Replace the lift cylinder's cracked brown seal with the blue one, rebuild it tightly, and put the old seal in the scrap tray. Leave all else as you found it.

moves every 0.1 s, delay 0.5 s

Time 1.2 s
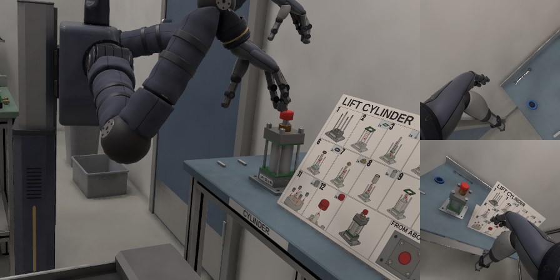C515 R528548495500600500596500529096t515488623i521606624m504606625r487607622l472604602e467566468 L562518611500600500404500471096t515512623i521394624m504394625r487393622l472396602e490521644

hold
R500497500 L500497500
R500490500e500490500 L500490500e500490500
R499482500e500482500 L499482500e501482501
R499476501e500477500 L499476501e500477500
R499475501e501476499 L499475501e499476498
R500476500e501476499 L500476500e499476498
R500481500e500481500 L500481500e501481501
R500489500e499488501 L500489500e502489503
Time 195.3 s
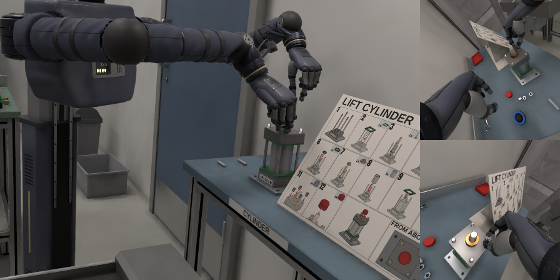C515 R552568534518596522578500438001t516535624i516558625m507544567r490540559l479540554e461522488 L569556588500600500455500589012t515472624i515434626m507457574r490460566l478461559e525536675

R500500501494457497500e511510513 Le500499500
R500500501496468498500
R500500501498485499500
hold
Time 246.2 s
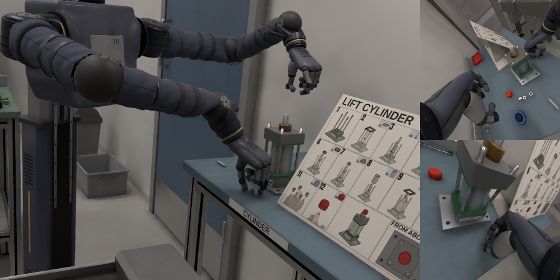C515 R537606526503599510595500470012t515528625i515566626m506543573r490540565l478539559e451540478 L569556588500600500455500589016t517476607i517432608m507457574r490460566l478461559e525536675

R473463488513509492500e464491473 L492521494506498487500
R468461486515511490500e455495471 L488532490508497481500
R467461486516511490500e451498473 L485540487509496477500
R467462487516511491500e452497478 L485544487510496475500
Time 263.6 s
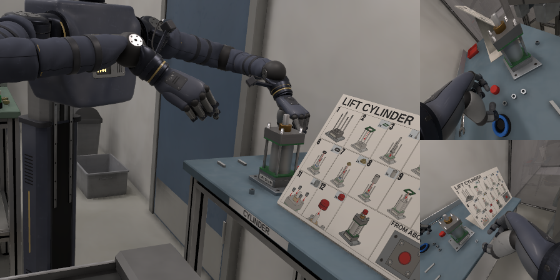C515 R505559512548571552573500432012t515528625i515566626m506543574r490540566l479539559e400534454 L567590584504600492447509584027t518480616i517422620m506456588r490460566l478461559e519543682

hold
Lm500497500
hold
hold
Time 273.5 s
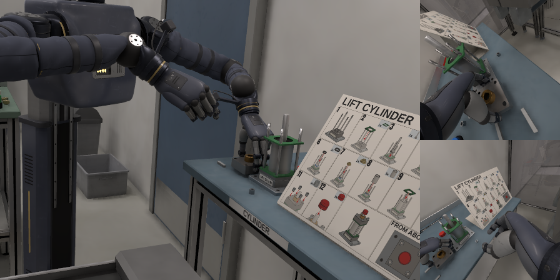C515 R505559512548571552573500432012t515528625i515566626m506543574r490540566l479539559e400533454 L538603567500600500455500589072t515497625i523410625m506410625r490457556l478458551e524554669

Lm500496500r500501505l501502506
Lr500501503l500500503
Ll500500503
Lr500500502l500500502
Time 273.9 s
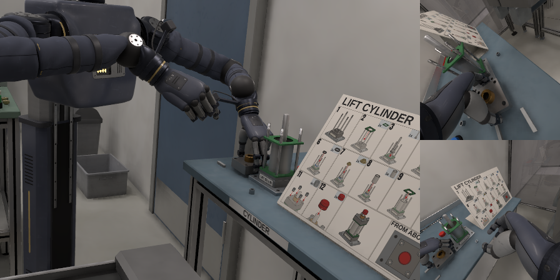C515 R505559512548571552573500432012t515528625i515566626m506543574r490540566l479539559e400533454 L538604567500600500455500589083t515503625i523404625m506404625r490458557l478459552e524554669

L500498500r500500502
L500491500498500499500r500500502
L500484501496500498500r500500502l500500501e500489507
L500480501495500498500r500500502e499489508
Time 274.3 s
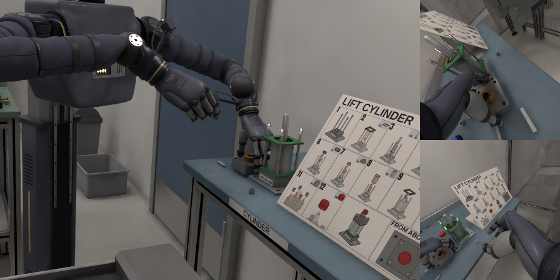C515 R505559512548571552573500432012t515528625i515566626m506543574r490540566l479539559e400533454 L538604567500600500455500589091t515506625i523400625m506400625r490460562l478460557e524554669

L499481501496500498500r500500502
L499486501497500499500l501501501
R500500500 L500492500498500499500
hold
hold
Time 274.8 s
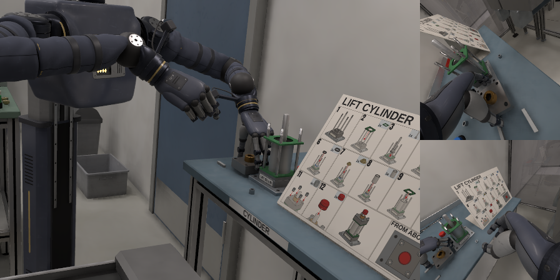C515 R505559512548571552573500432012t515528625i515566626m506543574r490540566l479539559e400533454 L538600567502600497455503589091t515506625i523400625m506400625r490460564l478460558e524552671

hold
L500488500t500492500i500509500m500508500
L500475500t500489500i500512500m500512500
L500464500t500489500i500512500m500512500
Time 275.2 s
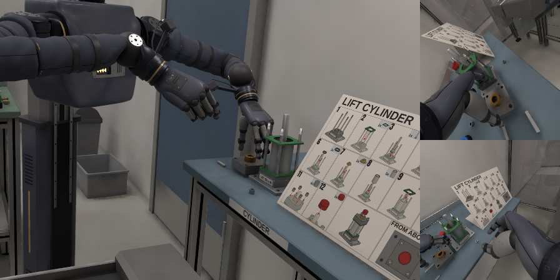C515 R505559512548571552573500432012t515528625i515566626m506543574r490540566l479539559e400533454 L538594567504600492455509589091t515506625i523400625m506400625r490460566l479461560e523550673

L499457500t500490500i500512500m500512500
L499454500t500490500i500512500m500512500
L500454499t500490500i500512500m500512500
L504455495t500491500i500512500m500512500
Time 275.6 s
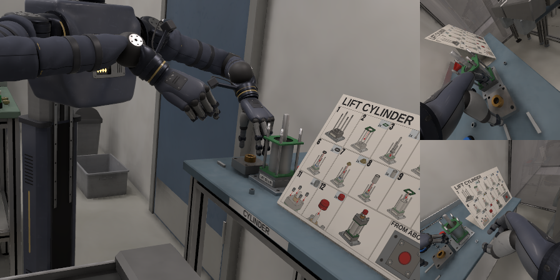C515 R505559512548571552573500432012t515528625i515566626m506543574r490540566l479539559e400533454 L538588567504600492455509589077t515499625i523408625m506407625r490460566l479461560e524548673

L508459489t500491500i500505500m500505500
L515470478t500490500i500505500m500505500e514491470
L522481468t500496499i500503499m500503499e515494463
L525490463t501485496i499511498m500511497r500500498l500500498e513497459
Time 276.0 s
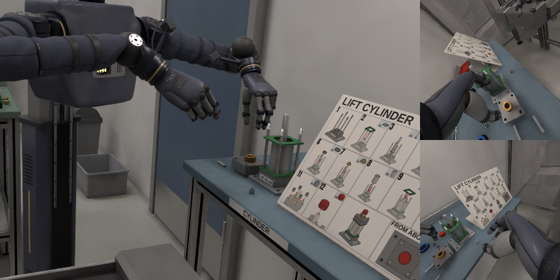C515 R505559512548571552573500432012t515528625i515566626m506543574r490540566l479539559e400533454 L538572567504600492455509589053t515489625i523421625m506420625r490460566l479461560e526544672

L525495463t500495499i500502500m500502500r499500500l500500499
L521499470t501485496i500506499m500505498r500500498l500500498
L516502478t499505502i501495501m500496502r500500501l500500501
L509504488m500497501
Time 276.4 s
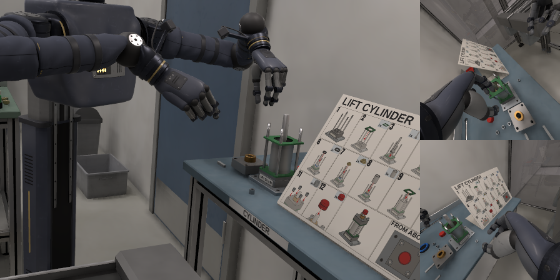C515 R505559512548571551573499432012t515528625i515566626m506543574r490540566l479539559e401533454 L545555558504600492455509589031t515477625i523431625m506430625r490460566l479461560e533539659

L503506497
hold
hold
hold
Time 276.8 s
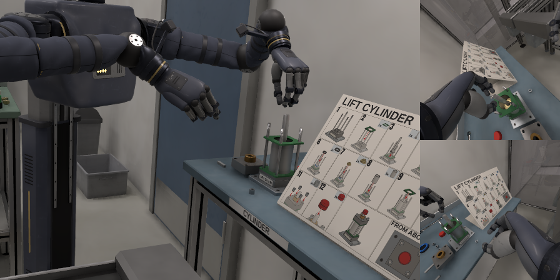C515 R505559512548571551573500432012t515528625i515566626m506543574r490540566l479539559e401533454 L554554545503600493455508589014t516465622i523437624m506435624r490460565l479461558e537539645

hold
hold
L500506500
L500513500
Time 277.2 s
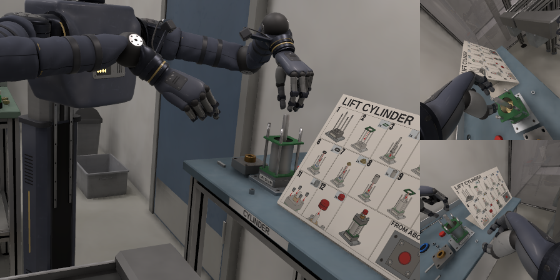C515 R505559512548571552573500432012t515528625i515566626m506543574r490540566l479539559e400533454 L555556544504600492455509589027t514474624i524432625m506432625r490460566l479461559e537539644

L499515499
L500514499
L500511500
L500508500
hold
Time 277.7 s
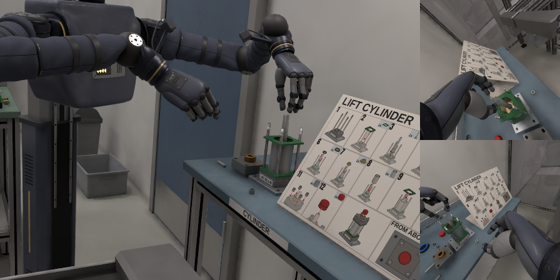C515 R505559512548571552573500432012t515528625i515566626m506543574r490540566l479539559e400533454 L555558544504600492455509589027t514474624i524432625m506432625r490460566l479461559e536540644

hold
hold
Lt501494500i500505500m500505500
hold
